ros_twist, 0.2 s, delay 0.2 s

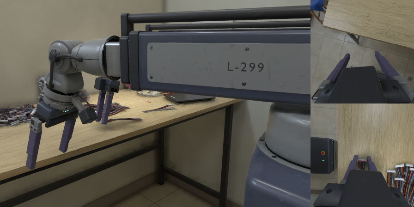R 690 105 775, 0 27 -96, 100 -2 0, 29. L 528 345 784, 35 13 -93, 34 -94 0, 80. Camera -26 539 1040, 70 -67 -25, -69 -72 0

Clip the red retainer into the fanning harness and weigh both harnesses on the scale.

right_twist: {linear: {x: 0.001, y: 0.002, z: 0.069}, angular: {x: -0.04, y: 0.00, z: 0.00}}
right_gripper: {position: 0.000}
left_twist: {linear: {x: -0.001, y: 0.000, z: 0.068}, angular: {x: -0.02, y: 0.04, z: 0.00}}
left_gripper: {position: 0.080}
